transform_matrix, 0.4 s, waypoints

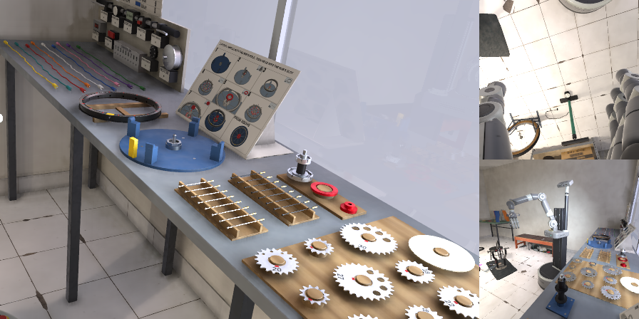R 561 -192 203, 0 0 -100, 0 100 0, 152, tips 0 -92 176, 30 90 178, 0 90 178, -30 90 178. Base. Camera 1152 352 552, -87 32 -38, 28 95 15
matrix: -1.000 0.000 0.001 0.561 0.000 1.000 0.001 -0.192 -0.001 0.001 -1.000 0.203; gripper: 0.152; thumb: 0.000 -0.092 0.176; index: 0.030 0.090 0.178; middle: 0.000 0.090 0.178; ring: -0.030 0.090 0.178
base: 0.000 0.000 0.000

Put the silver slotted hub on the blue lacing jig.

matrix: -1.000 0.000 0.000 0.561 0.000 1.000 0.000 -0.191 0.000 0.000 -1.000 0.204
base: 0.032 0.002 0.120
